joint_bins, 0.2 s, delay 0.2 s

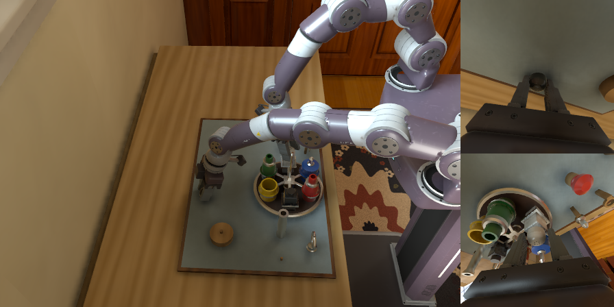R joints -14 30 45 77 18 42 -151, 391 -61 912, -27 16 -95, -51 -86 0, 44. L joints -18 86 4 37 -15 38 43, 656 37 827, 30 8 -95, -25 97 0, 33. Torso joints 779. Base. Camera 506 795 1873, 5 -66 -75, -100 -5 -3

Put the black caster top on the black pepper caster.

125 125 129 129 122 125 124 127 128 128 128 128 128 128 128 51 128 128 128 128
